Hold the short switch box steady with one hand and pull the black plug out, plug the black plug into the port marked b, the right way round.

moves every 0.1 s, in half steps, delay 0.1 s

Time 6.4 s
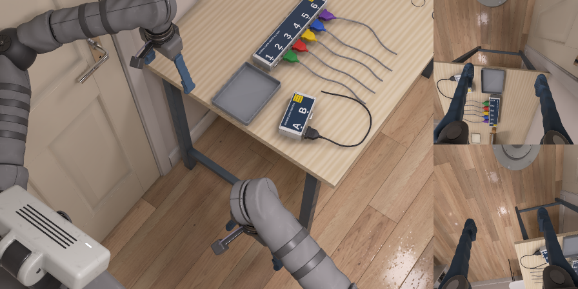C563 R501828352500600500425500566124e548787288 L449816460500600500425500566124e369768448

hold
R505502503503506501500 L508504498502508499500
R511504509507516502493 L522512495508520498500
R523508518514530504500 L541526491513538496500
R532510527520544504490 L560536489520554496496
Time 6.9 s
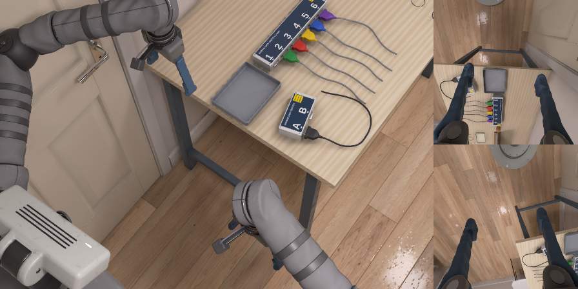C563 R502828353499600502429498570117e548788287 L452817460501600503430499571124e370769448

R543514534524556509500 L575546484526568496500
R546516540527564512494 L587552482531578498500
R550520543530570515500 L593556482536584501500
R550520545531570519494e495568451 L595558482537586505497
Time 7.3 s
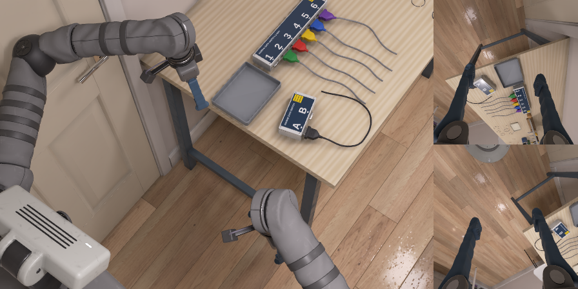C563 R509831360497598518457483589104e549795281 L465826457506598517465487593120e377777449

R550520545531570524500e491572452 L596560484541586510500
R550520545530568528494 L594560484542584514500
R548522545531568530500 L594560484544584517500
R546524546529566532494 L594560486544582519496
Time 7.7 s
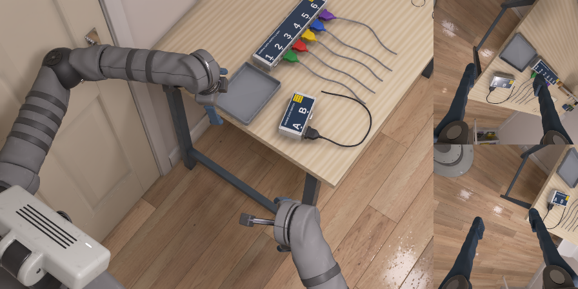C563 R518834368494593537501463593092e548807273 L482836455513593535517463591117e391788448

R545526548529564537500 L595562488548580524500
R543526549529562539494 L594564491549576528500
R541528550529562543500 L592564491550574532500
R537528549527560546494 L590566494551572534496
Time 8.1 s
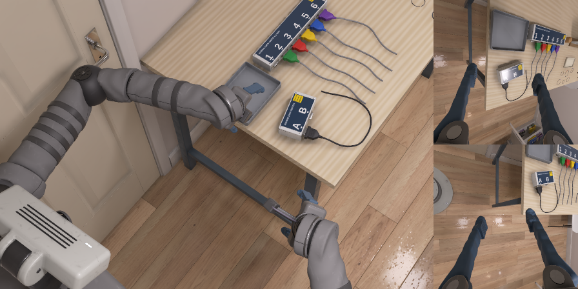C563 R526839376492583555545454576080e545818267 L499847453520583551562449559113e404800444

R534532552529556550500e464586486 L590568498554570537500
R529534551527554552494e460592492 L589568503555568541500
R526538553528552554500e453598498 L587570508557564545500
R521538552527548557495e447598505 L582572513557560547500
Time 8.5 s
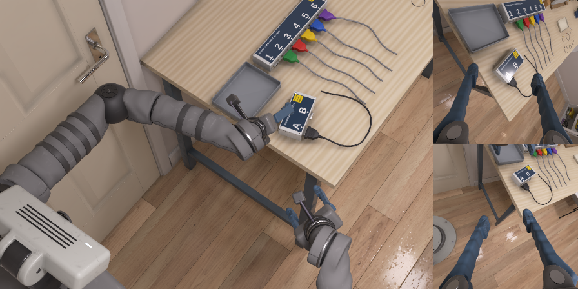C563 R532844385490570571581464547068e539833264 L515859452527570566590457510109e416808436

R514538548524544555500 L574570520555554545500
R509536541523538551500 L561564526550546543497
R505530534517528541500 L543552528541536535500
R502522525514520529500 L526538527530524526500
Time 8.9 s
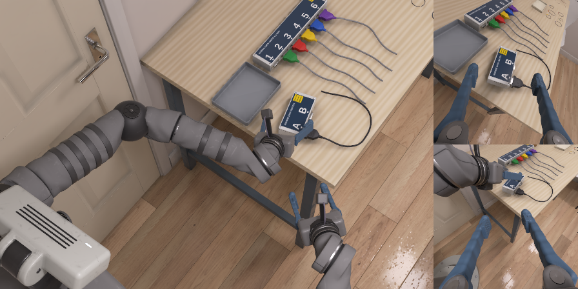C563 R534851394488555582597490521063e530849265 L527871455531556577595487471109e427813426

R499512515508512518500 L513522521520514517500
R498506507 L504510513
hold
L499502503500502500500
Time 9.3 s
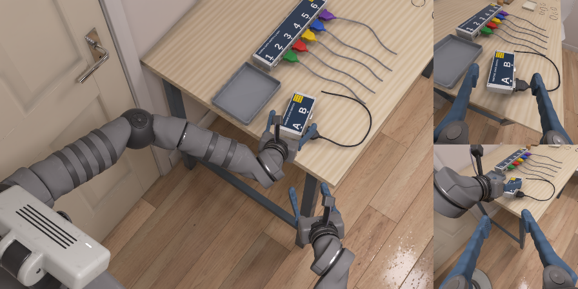C563 R534853396488550586599500513063e525856267 L530875458533550580593500462106e431815422

hold
R500500500500500500500
hold
hold
L504506511500500500497
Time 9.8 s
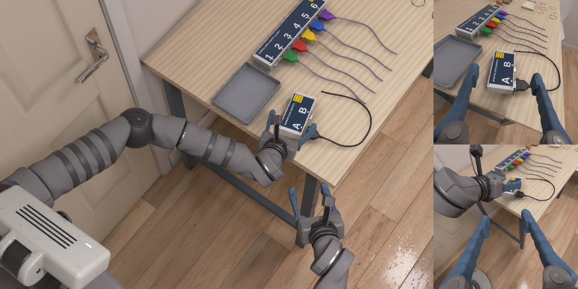C563 R535853396489550586599500513063e524856267 L530875459533550580592500462106e431815422

L509514527500500500492
L514526544
L519536557500500500495
L517546558
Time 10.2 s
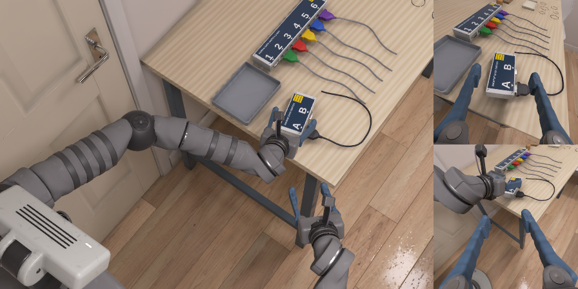C563 R534853396489550586599500513063e524856267 L531878464533550580592500462095e432816421

L514550550
L508544531
L504536513
L501524504
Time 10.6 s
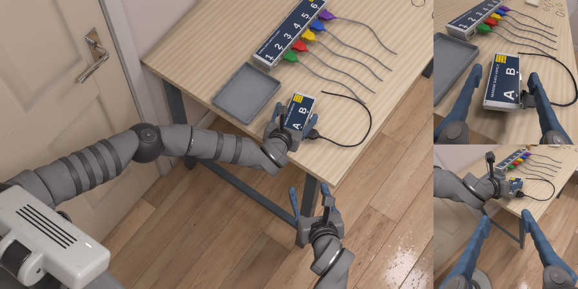C563 R535853396489550586599500513063e524856267 L534886472533550580593500462095e435821415

L502514499500502500497
hold
hold
L498500501
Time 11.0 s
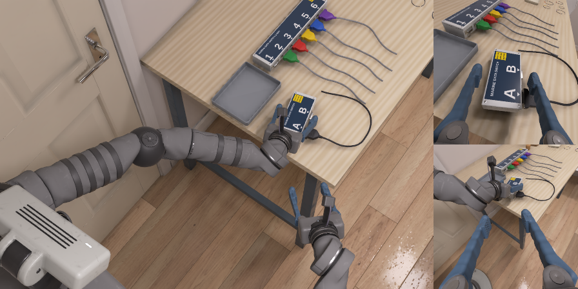C563 R535853396489550586599500513063e524856267 L534889472533550580592500461094e436823414

L498500501500500500460
L500500500500500500460
L500500500500500500460
L500500500500500500490
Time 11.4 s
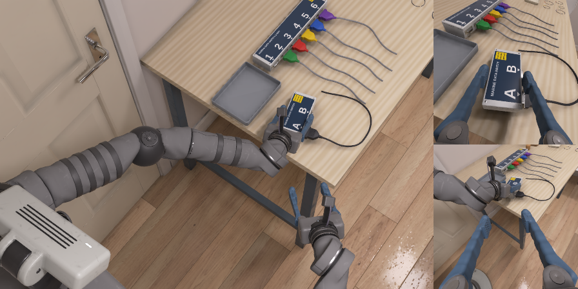C563 R535853396489550586599500513063e524856267 L534889472534550580592500461069e435823414

R499500503 L500500500500500500490
R499504509 L500500500498504501490
R496510520 L500500500498512501500
R494520533 L498500501496522501500
R493526544 L498500501495528504500e458472560
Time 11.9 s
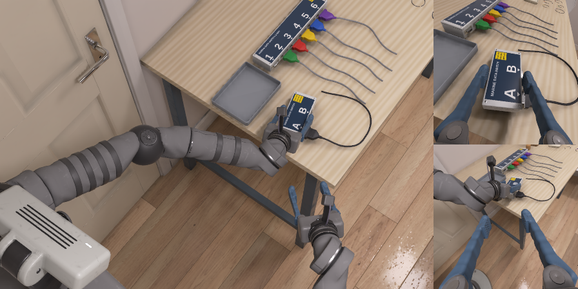C563 R534854397489550586599500513063e524856268 L534889472534550579592500460069e434823415

R493532555 L497500503495534504500e453468562
R493536561 L498502501495540504500
R489538564 L496502501495542504500
R490536566 L496502501495542504500
